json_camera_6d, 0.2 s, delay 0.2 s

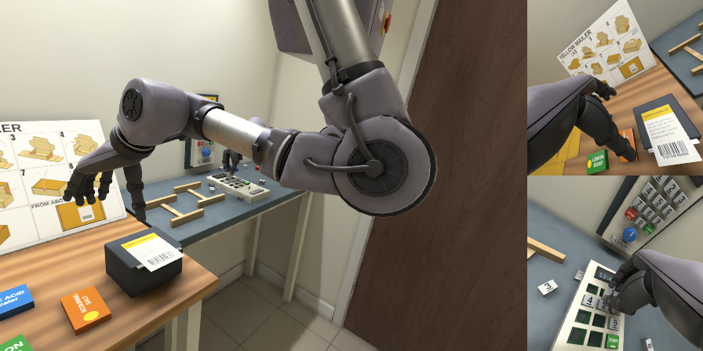R -138 -20 1152, -12 94 33, -64 -33 70, 14, tips 15 32 124, 22 61 126, 5 62 125, -12 42 57, -28 39 52. L -270 55 517, -13 94 32, 89 26 -38, 96, tips 15 12 123, 26 -105 124, 5 -106 125, -16 -106 122, -40 -102 103. Base. Camera 443, 13 -94 -32
{"right": {"position": [-0.138, -0.020, 1.152], "rotation": [-0.759, 0.128, -0.638, -0.640, -0.327, 0.695], "gripper": 0.014, "thumb": [0.015, 0.032, 0.124], "index": [0.022, 0.061, 0.126], "middle": [0.005, 0.062, 0.125], "ring": [-0.012, 0.042, 0.057], "little": [-0.028, 0.039, 0.052]}, "left": {"position": [-0.270, 0.055, 0.517], "rotation": [0.435, -0.238, 0.869, 0.891, 0.255, -0.376], "gripper": 0.096, "thumb": [0.015, 0.012, 0.123], "index": [0.026, -0.105, 0.124], "middle": [0.005, -0.106, 0.125], "ring": [-0.016, -0.106, 0.122], "little": [-0.040, -0.102, 0.103]}, "base": [0.000, 0.000, 0.000]}

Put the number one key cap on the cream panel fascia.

{"right": {"position": [-0.165, -0.007, 1.139], "rotation": [-0.609, 0.185, -0.771, -0.782, -0.298, 0.547], "gripper": 0.000, "thumb": [0.016, 0.039, 0.122], "index": [0.022, 0.057, 0.125], "middle": [0.005, 0.058, 0.124], "ring": [-0.012, 0.042, 0.057], "little": [-0.027, 0.039, 0.052]}, "left": {"position": [-0.270, 0.055, 0.517], "rotation": [0.435, -0.239, 0.868, 0.891, 0.255, -0.376], "gripper": 0.096, "thumb": [0.015, 0.012, 0.123], "index": [0.026, -0.105, 0.124], "middle": [0.005, -0.106, 0.125], "ring": [-0.016, -0.106, 0.122], "little": [-0.040, -0.102, 0.103]}, "base": [0.000, 0.000, 0.000]}
